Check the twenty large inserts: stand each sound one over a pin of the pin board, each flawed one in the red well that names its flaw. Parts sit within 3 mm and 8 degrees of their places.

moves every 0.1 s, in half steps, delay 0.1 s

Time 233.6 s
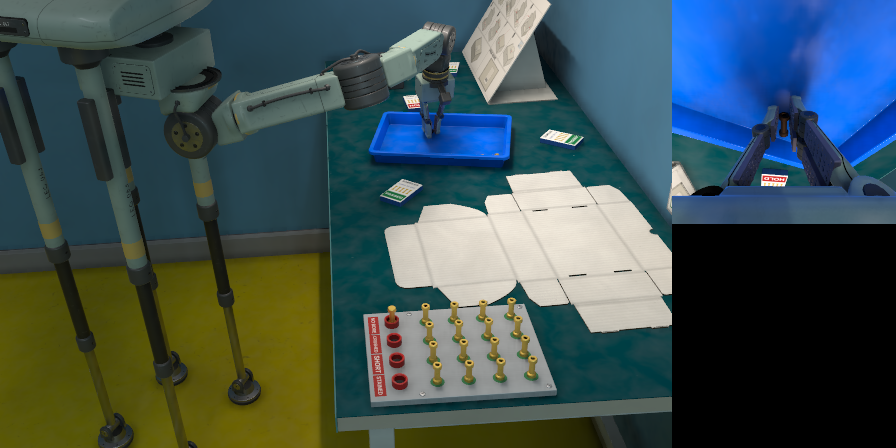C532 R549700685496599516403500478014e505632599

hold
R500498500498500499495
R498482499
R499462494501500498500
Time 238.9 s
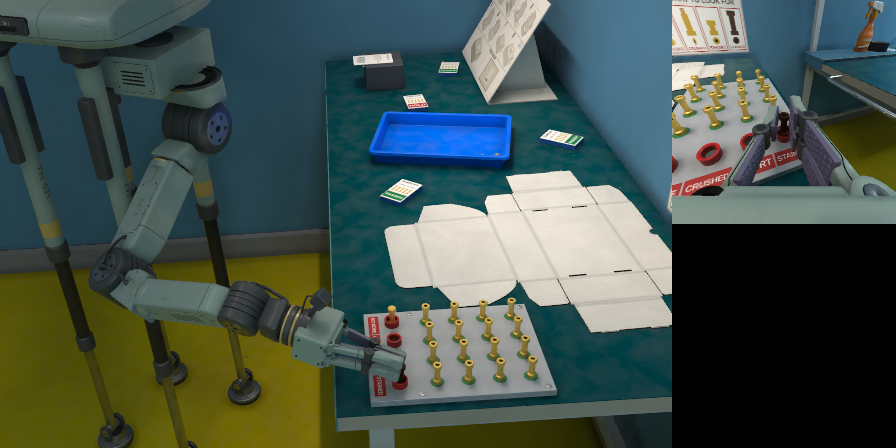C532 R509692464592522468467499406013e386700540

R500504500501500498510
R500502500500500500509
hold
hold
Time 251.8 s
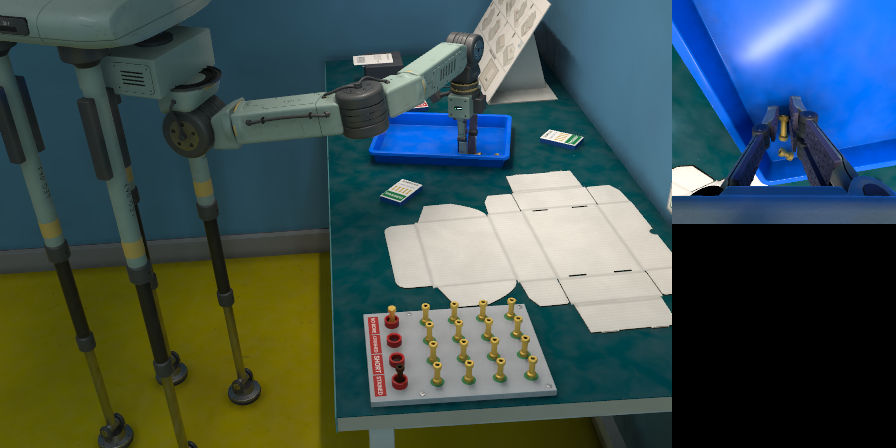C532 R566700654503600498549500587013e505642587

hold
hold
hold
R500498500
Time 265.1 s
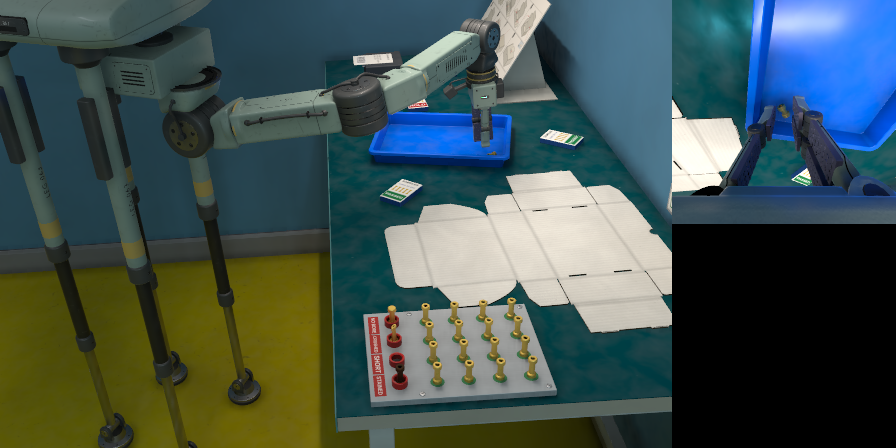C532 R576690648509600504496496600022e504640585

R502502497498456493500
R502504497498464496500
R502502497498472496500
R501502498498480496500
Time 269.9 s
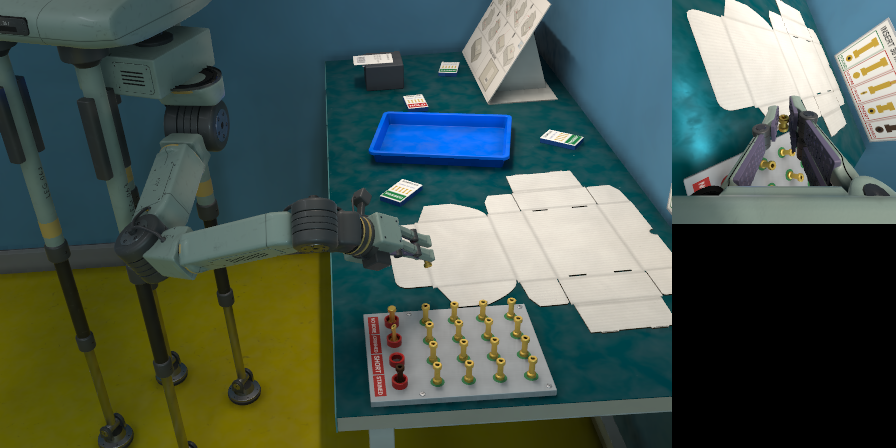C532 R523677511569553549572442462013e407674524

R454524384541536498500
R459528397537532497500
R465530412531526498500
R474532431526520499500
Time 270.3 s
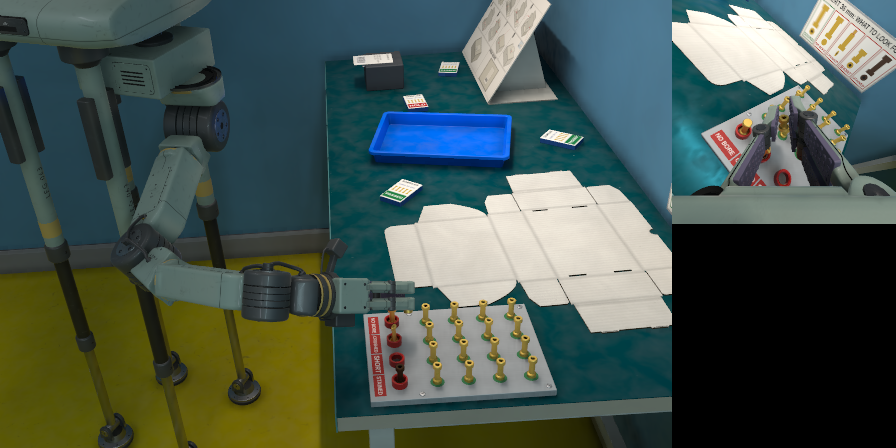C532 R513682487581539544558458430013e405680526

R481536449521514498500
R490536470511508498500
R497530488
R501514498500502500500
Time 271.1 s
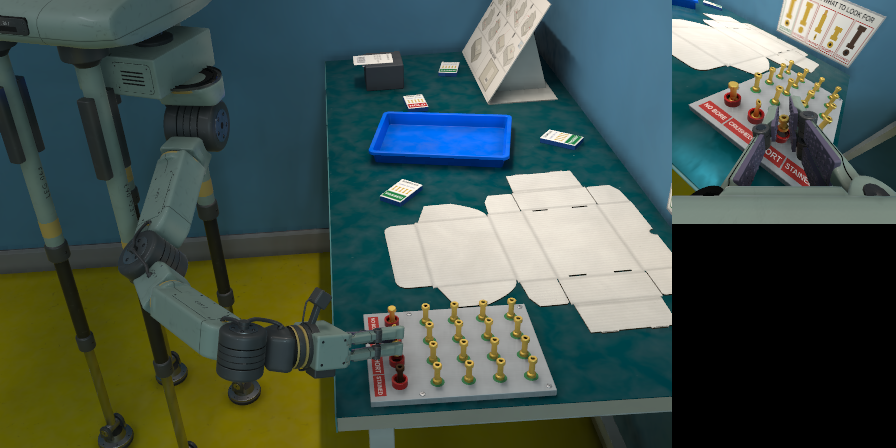C532 R508691476586531540549469418013e407683526

R502508501
R502514501
R500514500
R500514500
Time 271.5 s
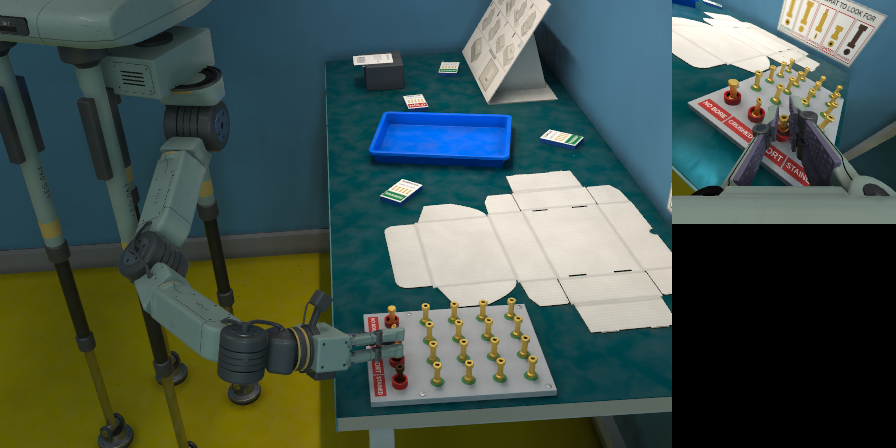C532 R509692476586531540549469418013e407684527

R502512501
hold
R502504501500500500510
R502502501500500500509
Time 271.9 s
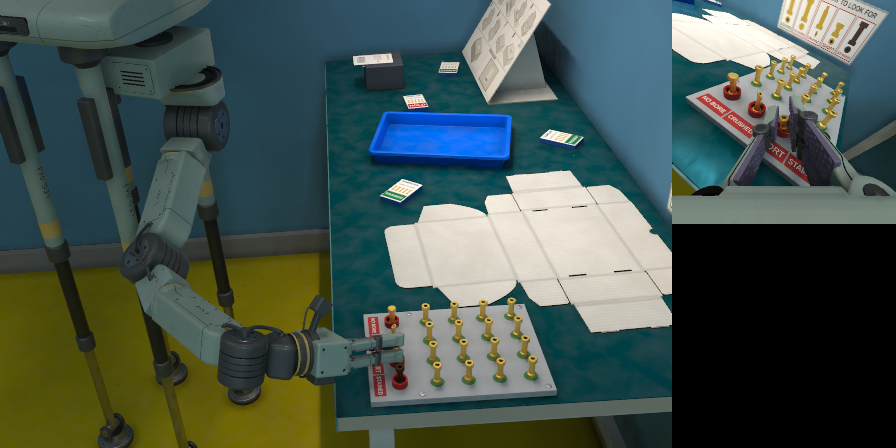C532 R508694475587531540548469418013e407685527

hold
hold
R500498500
R495488496
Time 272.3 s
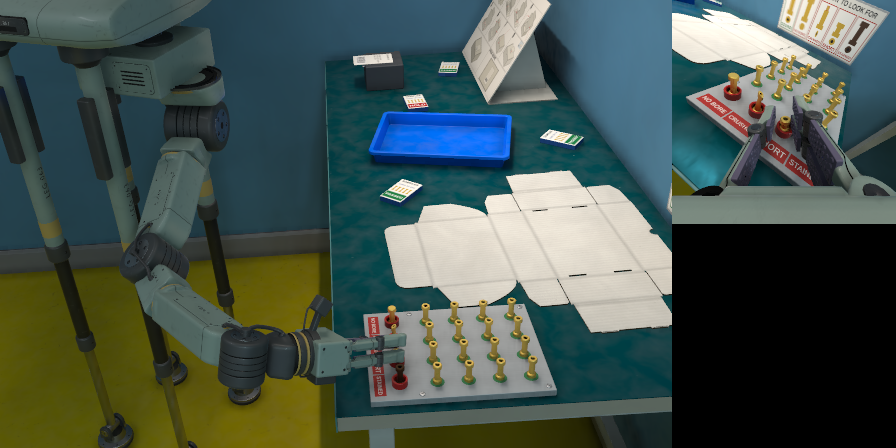C532 R509695476586531540549469418022e407685527

R488474493499500502500
R478454489499500504500
R472440487498500506540
R465426484494500511540
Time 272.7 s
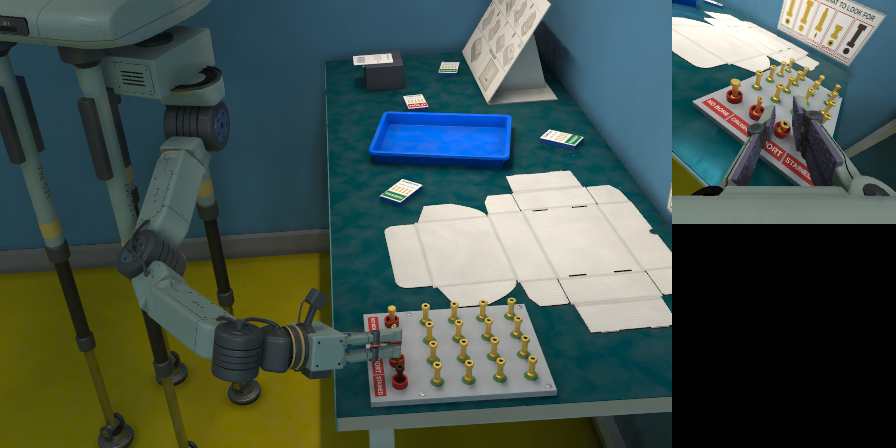C532 R506689475586532540549469418022e406682526

R460418483493500517540
R463418483490500520540
R469428485489500522535
R476442489492500521500
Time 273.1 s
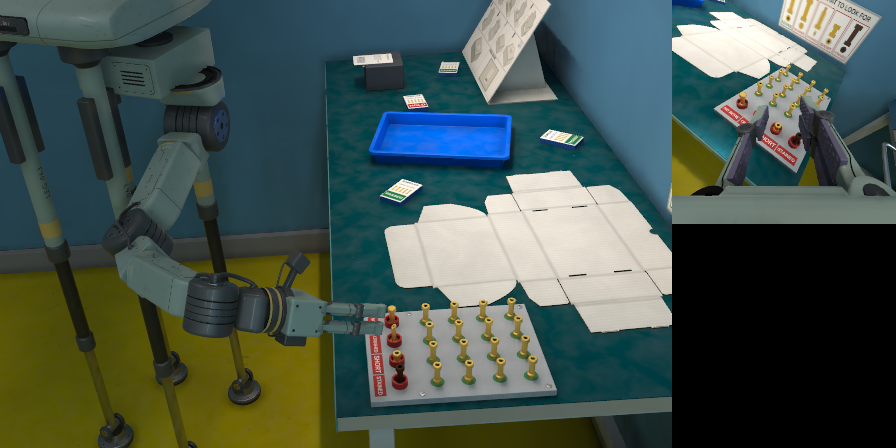C532 R498673471582543537552471420044e403668523

R482452491493500520500
R485466494494498515500
R491478496494498511500
R497488498496500505500
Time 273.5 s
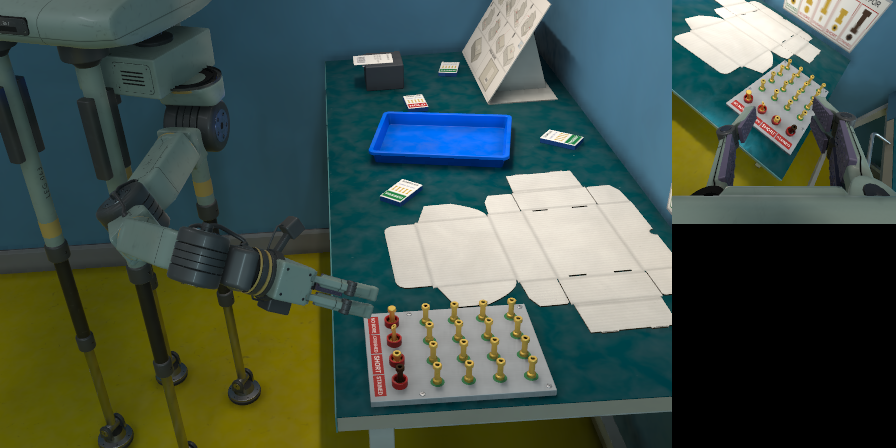C532 R494662469575556535556474422071e405655522

hold
hold
hold
hold
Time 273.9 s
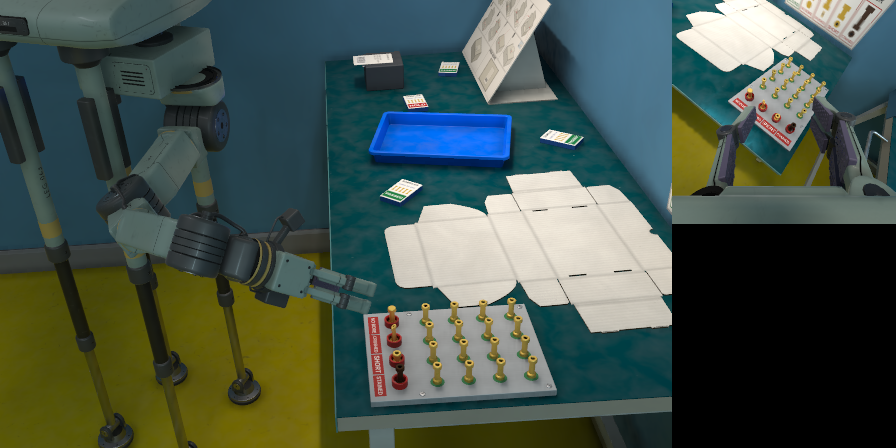C532 R493661469574559534557474422071e405653522

hold
hold
hold
hold
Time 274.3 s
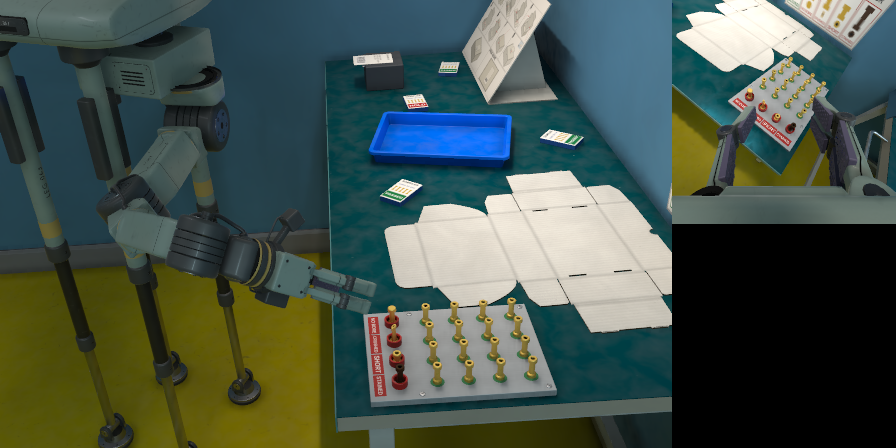C532 R493661469574559534557474422071e405653522

hold
hold
hold
hold
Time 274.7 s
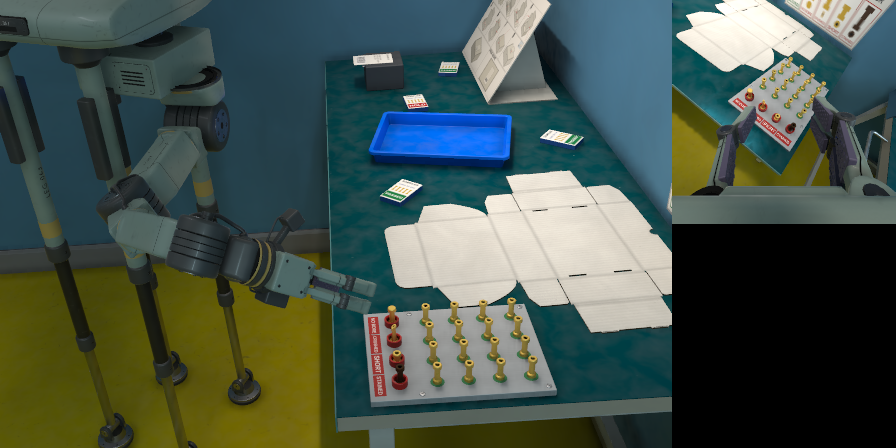C532 R493661469574559534557474422071e405653522

done
